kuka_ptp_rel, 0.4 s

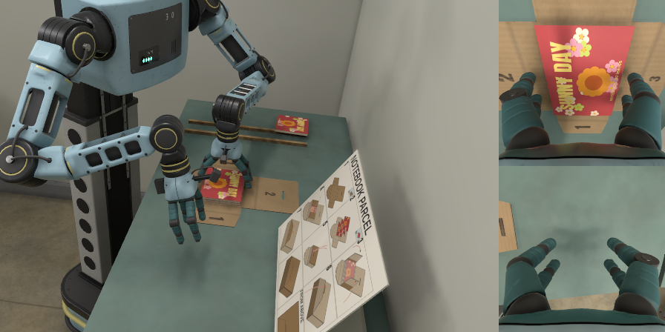R joints 4 42 -18 129 -148 96 -83, 419 -243 108, 32 0 -95, 48 -86 16, 71, tips 19 -44 131, 19 43 131, -19 43 131, -19 -43 131. L joints 35 29 -74 116 -138 97 -76, 314 53 33, 1 0 -100, -89 -45 -1, 112, tips 19 71 128, 19 -72 128, -19 -72 128, -19 72 128. Torso joints 711. Base. Camera 903 -905 801, -40 74 -54, 85 52 9

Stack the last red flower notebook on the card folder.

R: GRIP(71.1)
L: PTP_REL {A1 0.58, A2 17.55, A3 4.83, A4 13.26, A5 -0.83, A6 -7.10, A7 -3.81}
